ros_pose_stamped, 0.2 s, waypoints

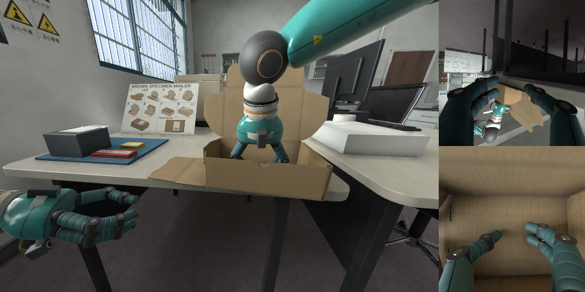R 519 -44 21, 35 -9 -93, -3 -100 8, 39, tips 0 -26 144, 12 30 147, -12 32 146. L 393 215 -21, 48 -82 -31, 86 51 0, 41, tips 0 30 146, 12 -29 146, -12 -29 147. Base. Head 7 18. Camera 183 11 185, 94 11 -31, 12 -99 0
right_pose: {position: {x: 0.5190, y: -0.0440, z: 0.0207}, orientation: {x: 0.983, y: -0.010, z: 0.180, w: 0.042}}
right_gripper: {position: 0.0395}
right_thumb: {thumb_x: 0.0000, thumb_y: -0.0258, thumb_z: 0.1436}
right_index: {index_x: 0.0115, index_y: 0.0296, index_z: 0.1465}
right_middle: {middle_x: -0.0115, middle_y: 0.0320, middle_z: 0.1456}
left_pose: {position: {x: 0.3932, y: 0.2148, z: -0.0207}, orientation: {x: 0.401, y: 0.702, z: -0.291, w: 0.511}}
left_gripper: {position: 0.0413}
left_thumb: {thumb_x: 0.0000, thumb_y: 0.0296, thumb_z: 0.1457}
left_index: {index_x: 0.0115, index_y: -0.0289, index_z: 0.1465}
left_middle: {middle_x: -0.0115, middle_y: -0.0287, middle_z: 0.1466}
base: {forward: 0.0000, left: 0.0000, turn_left: 0.000}
head: {pan: 0.119, tilt: 0.319}

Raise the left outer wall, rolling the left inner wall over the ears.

right_pose: {position: {x: 0.5197, y: -0.0486, z: 0.0005}, orientation: {x: 0.984, y: -0.011, z: 0.172, w: 0.047}}
right_gripper: {position: 0.0432}
right_thumb: {thumb_x: 0.0000, thumb_y: -0.0319, thumb_z: 0.1461}
right_index: {index_x: 0.0115, index_y: 0.0300, index_z: 0.1467}
right_middle: {middle_x: -0.0115, middle_y: 0.0289, middle_z: 0.1467}
left_pose: {position: {x: 0.3957, y: 0.2145, z: -0.0238}, orientation: {x: 0.402, y: 0.703, z: -0.292, w: 0.508}}
left_gripper: {position: 0.0416}
left_thumb: {thumb_x: 0.0000, thumb_y: 0.0298, thumb_z: 0.1457}
left_index: {index_x: 0.0115, index_y: -0.0291, index_z: 0.1468}
left_middle: {middle_x: -0.0115, middle_y: -0.0291, middle_z: 0.1467}
base: {forward: 0.0003, left: 0.0000, turn_left: 0.000}
head: {pan: 0.118, tilt: 0.318}
